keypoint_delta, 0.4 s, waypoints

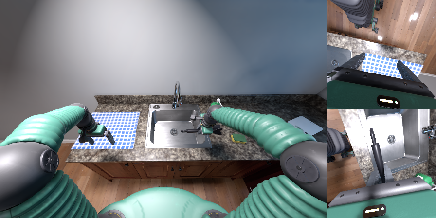R 233 608 389, 0 97 26, -2 -26 97, 18. L -354 592 301, 0 100 0, -100 0 0, 110. Base. Head 0 46. Camera 1740, 0 72 69, 100 0 0

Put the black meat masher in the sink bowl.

R501499499499496517500505482 L501499499500500500500501500 B515513503
